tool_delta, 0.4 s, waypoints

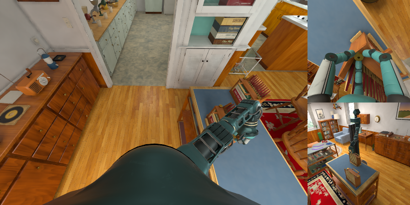R 497 662 225, 6 100 0, -27 2 96, 24, tips 0 -20 152, 18 10 152, -17 10 153. Base. Camera 1726, 0 81 59, 100 0 0

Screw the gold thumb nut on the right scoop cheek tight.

R501500501500500409506t500498500i503502500m496502500 B500500500
